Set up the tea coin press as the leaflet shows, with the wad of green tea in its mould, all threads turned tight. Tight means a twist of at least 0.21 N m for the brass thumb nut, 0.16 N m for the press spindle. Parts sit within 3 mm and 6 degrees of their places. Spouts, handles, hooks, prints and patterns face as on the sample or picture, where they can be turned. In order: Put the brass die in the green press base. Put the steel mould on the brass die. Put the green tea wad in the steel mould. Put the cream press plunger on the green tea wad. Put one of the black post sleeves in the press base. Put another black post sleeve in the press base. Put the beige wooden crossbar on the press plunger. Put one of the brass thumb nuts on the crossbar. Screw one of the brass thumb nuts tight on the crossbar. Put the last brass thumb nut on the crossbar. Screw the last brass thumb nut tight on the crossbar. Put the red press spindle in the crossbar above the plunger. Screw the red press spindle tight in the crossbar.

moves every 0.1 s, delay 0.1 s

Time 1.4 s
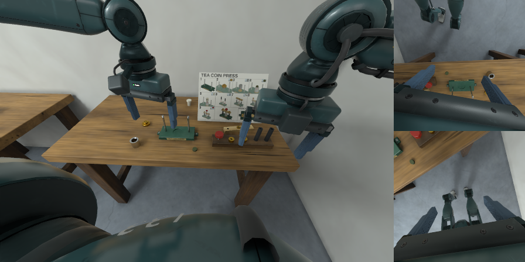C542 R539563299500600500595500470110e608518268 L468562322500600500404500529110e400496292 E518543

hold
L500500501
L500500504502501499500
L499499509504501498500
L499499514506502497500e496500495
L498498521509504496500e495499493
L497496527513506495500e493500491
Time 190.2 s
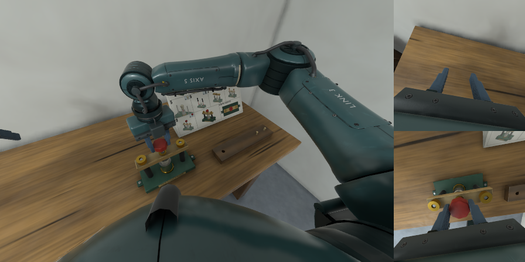C545 R469590313500600500588500547042e544531321 L356579309470581550586500552050e366545208 E489546

R499500500500559500500
R499500499500558500500
R499500499500558500500
R499500500500558500500
R499500500500558500500
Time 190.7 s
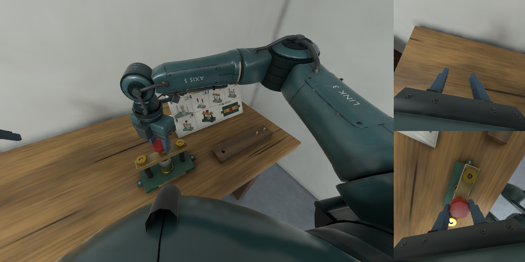C545 R469590313500600500585500448042e544528321 L356579309470581550586500552050e366545207 E489546

R498500500500559500500e498492498
R498500500500559500500
R498500500500559501500
R498500500500559501500
R498500500500559501500
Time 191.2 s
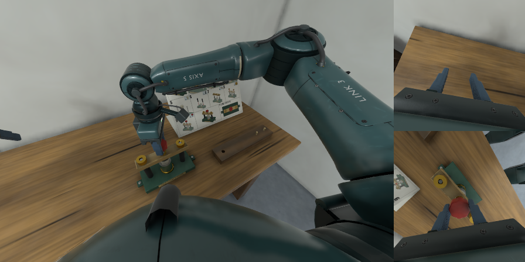C545 R469590313500600500498500400042e543525320 L356579309470581550586500552050e366545208 E489546

R498500501500558501500e498489497
R498500501500558501500
R498500501500558501500
R498500501500559500500
R498500501500559500500
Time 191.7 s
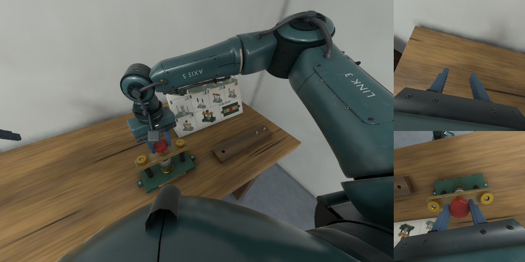C545 R469591313500600500412500452042e543520319 L356579309470581550586500552050e366545208 E489546

R498500501501559501500
R498500501501558500500
R499500501500559500500e496486494
R499500501500559501500
R499500501500554500500
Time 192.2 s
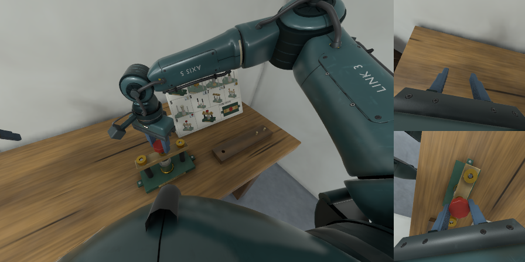C545 R469591313500600500415500552042e541514317 L356579309470581550586500552050e366545208 E489546

R499500501500535500500
hold
hold
hold
R499500501500500500511
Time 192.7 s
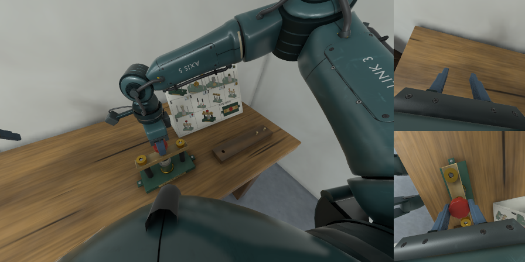C545 R469591313500600500452500588042e540511315 L356579309470581550586500552050e366545208 E489546

hold
R500500500
hold
R501500500500487500500
R500500500500465500500
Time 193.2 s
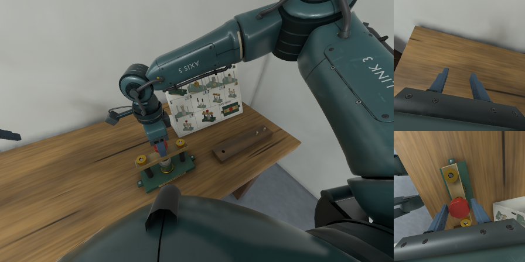C545 R469591313500600500451500587053e540511315 L356579309470581550586500552050e366545208 E489546

R500500500500448500500
R500500500500443500500
R500500500500442500500
R500501500500442500500
R500501500500442500500
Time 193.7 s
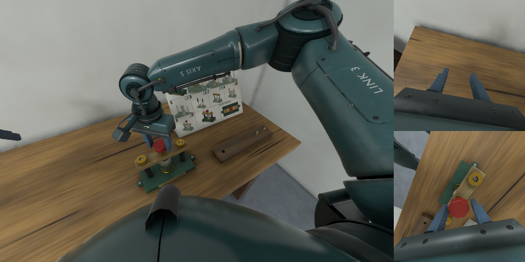C545 R469591313500600500401500513053e542517318 L356579309470581550586500552050e366545208 E489546

R500500501500442500500
R500500500500442501500e502506502
R500500500500442501500
R500500500500442500500
R500500500500442500500
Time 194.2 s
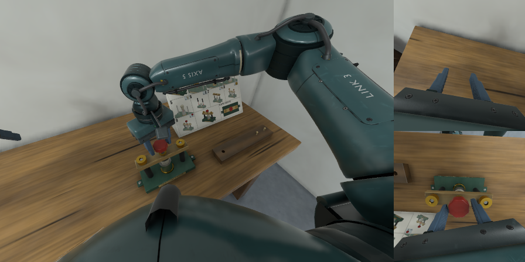C545 R469591313500600500439500421053e543521319 L356579309470581550586500552050e366545208 E489546

R501500500500441500500
R501500500500442500500
R500500500501442500500
R499500500500442500500
R500500500500441500500
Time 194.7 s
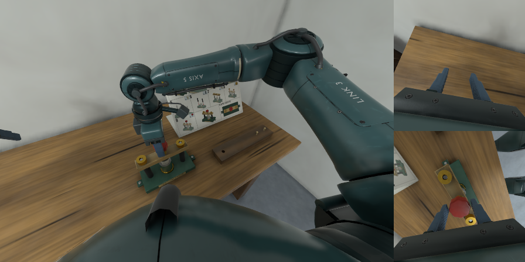C545 R469591313500600500538500408053e543526321 L356579309470581550586500552050e366545208 E489546

R500500500500442500500
R500501500500441500500e501504501
R500500500500441500500
R500500500500442500500
R500500500500442500500
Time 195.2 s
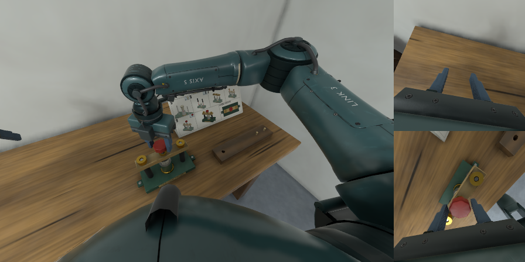C545 R469591313500600500599500487053e544530321 L356579309470581550586500552050e366545208 E489546

R500500500500442500500
R500500501500442500500
R500500500500441500500
R500500500500442500500
R500500500500454500500
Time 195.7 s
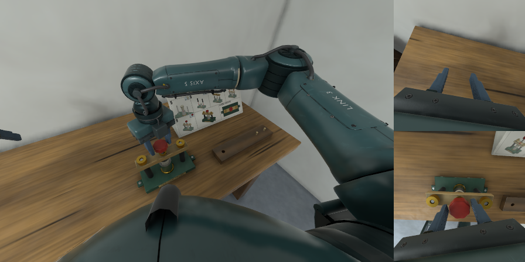C545 R469591313500600500561500580053e544533322 L356579309470581550586500552050e366545207 E489546

R500500500500477500500
R500500500500493500500
hold
R500500500500500500460
R500500500500500500460
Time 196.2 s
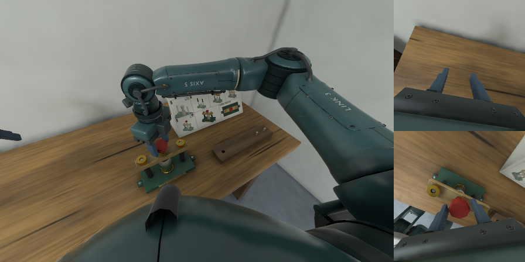C545 R469591313500600500533500594053e544534322 L356579309470581550586500552050e366545208 E489546

R500500500500500500460
R500500500501501500460
R500500500501501500490
R500500500500500500490
R500500500500512500490e499494499
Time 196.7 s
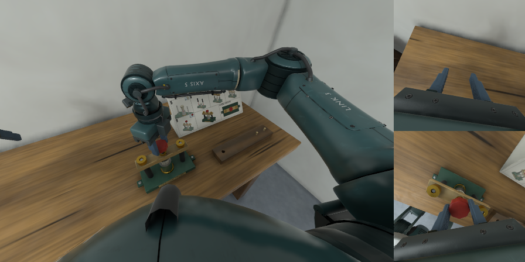C545 R469591313500600500534500594042e544534322 L356579309470581550586500552050e366545207 E489546

R500501500500535500500
R500501500500552500500
R500501500500557500500
R500501500500558500500
R500501500500558500500
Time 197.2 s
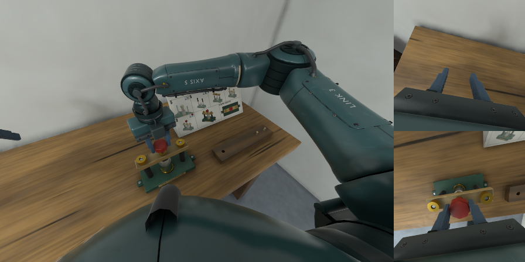C545 R469591313500600500588500547042e544531321 L356579309470581550586500552050e366545208 E489546

R500501500500558500500
R499501500500558500500
R499501499500559500500
R499501499500558500500
R499501500499558500500
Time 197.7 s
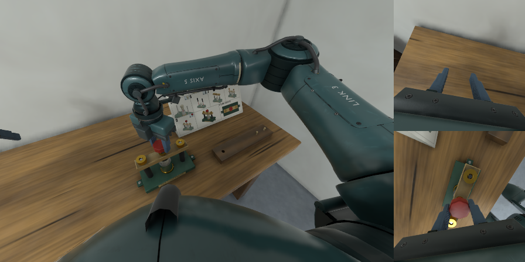C545 R469591313500600500585500448042e544529321 L356579309470581550586500552050e366545208 E489546

R498501500499559500500e498491498
R498501500500558500500
R498501500500559500500
R498501500500559501500
R498501500500559501500
